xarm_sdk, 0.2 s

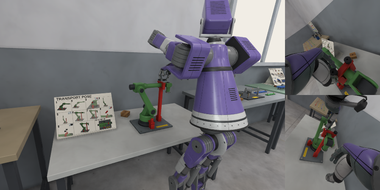R 459 -223 395, -1 -4 -100, 41 91 -4, 41, tips 15 19 124, 24 75 125, 6 75 126, -10 40 66. L 442 6 403, 7 4 -100, -34 -94 -6, 21, tips 15 -28 123, 24 -63 125, 6 -64 125, -10 -43 56. Base. Camera -557 675 614, 86 -41 -29, -42 -91 4
right.set_servo_cartesian([459.0, -223.2, 394.7, -177.8, 0.4, 155.6])
right.set_gripper_position(362)
right.move_thumb(14.7, 18.7, 124.4)
right.move_index(24.1, 74.6, 125.0)
right.move_middle(6.5, 74.6, 125.6)
right.move_ring(-9.9, 40.3, 65.9)
left.set_servo_cartesian([441.9, 5.5, 403.5, -176.3, -3.2, -19.9])
left.set_gripper_position(182)
left.move_thumb(15.4, -28.1, 123.4)
left.move_index(24.0, -63.3, 124.8)
left.move_middle(5.8, -64.0, 124.7)
left.move_ring(-10.2, -43.2, 56.0)
base.move(0.0, 0.0, 0.0)

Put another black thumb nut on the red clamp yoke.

right.set_servo_cartesian([458.9, -223.1, 394.2, -177.8, 0.4, 155.6])
right.set_gripper_position(365)
right.move_thumb(14.6, 19.0, 124.4)
right.move_middle(6.5, 74.7, 125.6)
right.move_ring(-9.9, 40.6, 65.4)
left.set_servo_cartesian([441.5, 5.5, 400.5, -176.3, -3.2, -19.9])
left.set_gripper_position(48)
left.move_thumb(15.5, -37.6, 120.8)
left.move_index(23.4, -59.3, 123.8)
left.move_middle(5.7, -58.9, 122.7)
left.move_ring(-10.2, -43.3, 56.0)
base.move(0.0, 0.2, 0.0)
